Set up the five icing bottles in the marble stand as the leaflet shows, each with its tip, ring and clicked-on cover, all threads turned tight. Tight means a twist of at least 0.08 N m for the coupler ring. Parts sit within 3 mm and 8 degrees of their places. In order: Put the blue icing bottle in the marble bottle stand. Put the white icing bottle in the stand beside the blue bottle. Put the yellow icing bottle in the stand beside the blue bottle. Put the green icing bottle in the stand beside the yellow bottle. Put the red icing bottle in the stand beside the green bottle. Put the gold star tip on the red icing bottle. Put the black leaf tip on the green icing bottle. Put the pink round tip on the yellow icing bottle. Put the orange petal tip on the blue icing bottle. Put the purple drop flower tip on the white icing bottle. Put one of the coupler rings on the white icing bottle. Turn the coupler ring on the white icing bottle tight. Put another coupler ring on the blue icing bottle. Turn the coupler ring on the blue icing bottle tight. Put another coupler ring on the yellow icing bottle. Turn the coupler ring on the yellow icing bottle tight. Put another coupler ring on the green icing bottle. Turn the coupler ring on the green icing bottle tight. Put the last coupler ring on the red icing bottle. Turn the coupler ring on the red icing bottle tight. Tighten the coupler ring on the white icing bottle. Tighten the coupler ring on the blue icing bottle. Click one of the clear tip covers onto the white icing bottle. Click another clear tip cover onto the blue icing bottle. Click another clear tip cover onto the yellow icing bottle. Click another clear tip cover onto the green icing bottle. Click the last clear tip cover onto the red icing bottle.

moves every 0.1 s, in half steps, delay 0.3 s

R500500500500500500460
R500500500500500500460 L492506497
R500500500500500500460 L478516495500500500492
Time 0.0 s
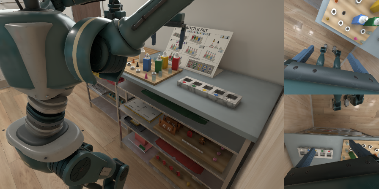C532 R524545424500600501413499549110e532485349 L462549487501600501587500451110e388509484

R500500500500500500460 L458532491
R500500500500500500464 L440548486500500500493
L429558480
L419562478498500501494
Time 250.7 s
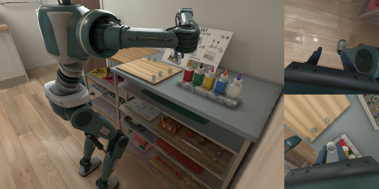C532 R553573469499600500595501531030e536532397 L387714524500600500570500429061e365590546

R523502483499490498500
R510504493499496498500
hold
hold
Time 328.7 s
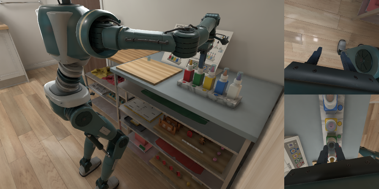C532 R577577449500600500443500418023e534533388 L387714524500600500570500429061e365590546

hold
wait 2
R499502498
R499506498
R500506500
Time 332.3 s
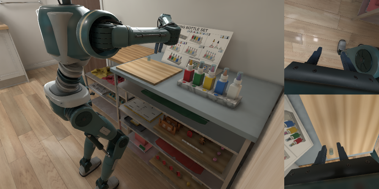C532 R525584531486598514429499430033e530538449 L387713524500600500570500429061e365590546

R482526533503502501500
R494524511
R500514500
R500504500
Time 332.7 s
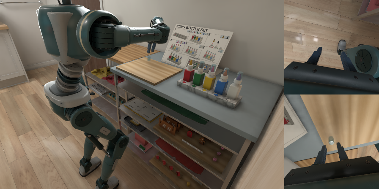C532 R515590548483597517427499432033e520541463 L387714524500600500570500429061e365590546

hold
hold
hold
R497512499
R496526500
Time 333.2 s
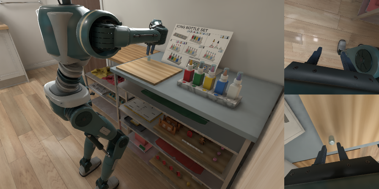C532 R514593549483597518426499432033e519542465 L387714524500600500570500429061e365590546

R497540499
R498544501
R500538500
R500526500
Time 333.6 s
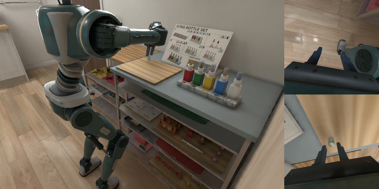C532 R513597549483597518426500432033e519544464 L387714524500600500570500429061e365590546

R500510500
hold
R500500500
R500500500500500500480
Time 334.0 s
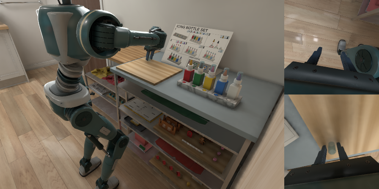C532 R513604549483597518426499432033e518547465 L387713524500600500570500429061e365590546

hold
hold
hold
hold
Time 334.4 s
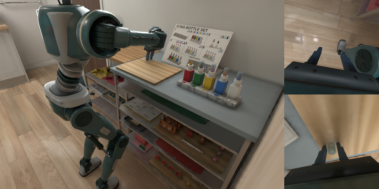C532 R513604549483597518426500432027e518548465 L387714524500600500570500429061e365590546

hold
R500486500
R503472496
R512464479
R525464459
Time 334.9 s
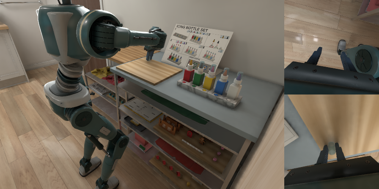C532 R513604549483597518426500432023e518548465 L387714524500600500570500429061e365590546

R537466438
R545468422
R549468415
R550468414
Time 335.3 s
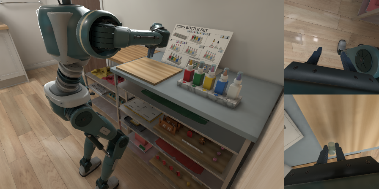C532 R516597545483597518426500432023e522545460 L387714524500600500570500429061e365590546

R550470413
R550470413
R551470412
R550470414
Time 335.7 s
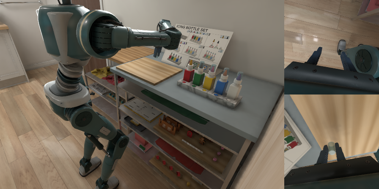C532 R526590527483597518426500432023e533542442 L387714524500600500570500429061e365590546

R550470414
R550470414
R549470415
R550470414500498500500
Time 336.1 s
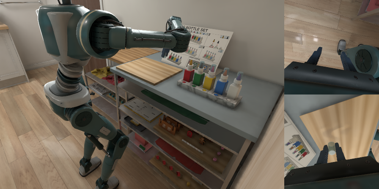C532 R537583507483597518426500432023e537540423 L387714524500600500570500429061e365590546

R550470414
R550472414e493484442
R550470417e492480444
R547472421
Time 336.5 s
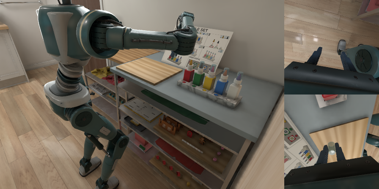C532 R549576488483597518427500432023e538537407 L387714524500600500570500429061e365590546

R540478430
R535484442
R523496460
R514504478
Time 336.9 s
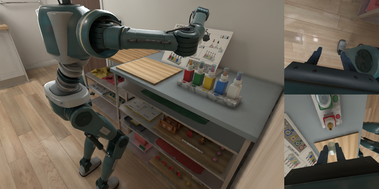C532 R560570470483597519427500431023e536534394 L387714524500600500570500429061e365590546

R507504490
hold
hold
hold
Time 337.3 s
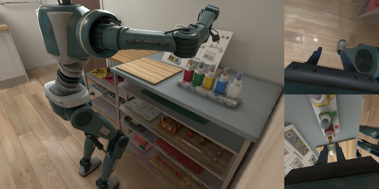C532 R565568460483597518427500432023e534533389 L387713524500600500570500429061e365590546

hold
R501512502
R502524504
R502528504
R501526502
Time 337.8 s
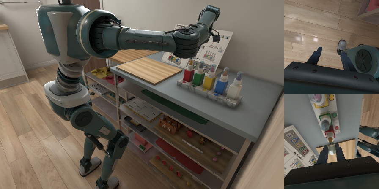C532 R565569460483597518427500432023e534533389 L387713524500600500570500429061e365590546

R500524500
R499520498
R499518498
R500518500
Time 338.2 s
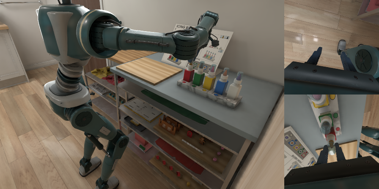C532 R566575461483597518427500432023e534535389 L387714524500600500570500429061e365590546

R500524500
R500528500
R500528500
R500526500
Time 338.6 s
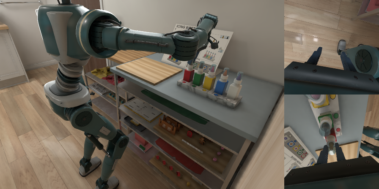C532 R566577461484597519427501432023e534536388 L387714524500600500570500429061e365590546

R500516500
R500504500
R500496500
R500490500
hold
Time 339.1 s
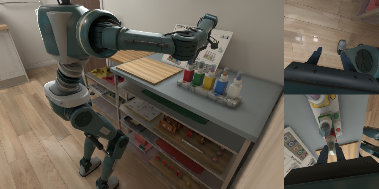C532 R566577460484597519427501432023e534536388 L387714524500600500570500429061e365590546

R500494500
hold
hold
hold
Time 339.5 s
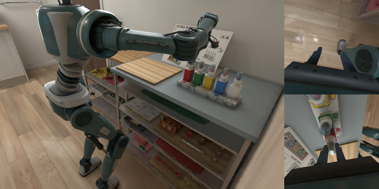C532 R566576461483597518427500432023e534536389 L387713524500600500570500429061e365590546

R500504500
R500508500
hold
R500502500500500500510
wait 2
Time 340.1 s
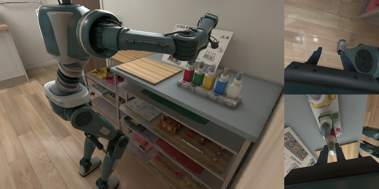C532 R566577461483597518427500432023e534536389 L387713524500600500570500429061e365590546

hold
hold
hold
R500484500
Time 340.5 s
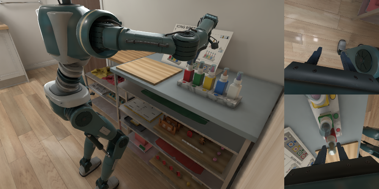C532 R566577461483597518427500432033e534536389 L387713524500600500570500429061e365590546

R500464500
R500440500
R500420500498500501508
R500408500
R501406502500500500509
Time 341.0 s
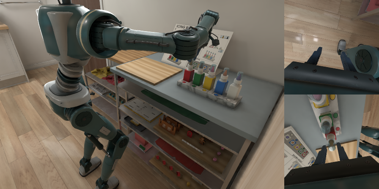C532 R566571460483597518427500432033e534535389 L387713524500600500570500429061e365590546

R501416502
R500432500500500500503e501464517
R500452500e497466508
R500468500e499478507
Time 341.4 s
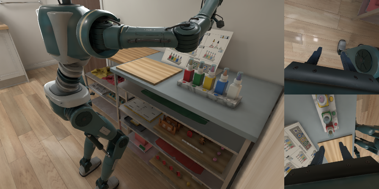C532 R566551460483597518427500432047e535529394 L387714524500600500570500429061e365590546

R500486500
hold
R502502499
hold
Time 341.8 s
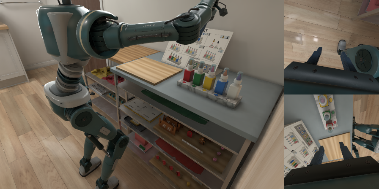C532 R566542461483597518427500431051e535523397 L387713524500600500570500429061e365590546

hold
hold
hold
hold
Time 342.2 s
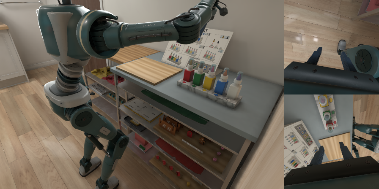C532 R566542460483597518427500431051e535523397 L387713524500600500570500429061e365590546

hold
hold
hold
hold
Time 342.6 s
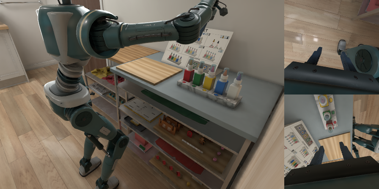C532 R566542460483597518427500431051e535523397 L387713524500600500570500429061e365590546

hold
hold
hold
hold
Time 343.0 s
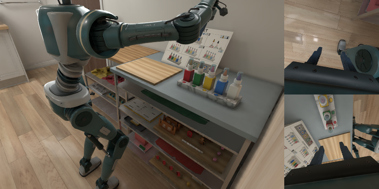C532 R566542460483597518427500431051e535523397 L387714524500600500570500429061e365590546

done
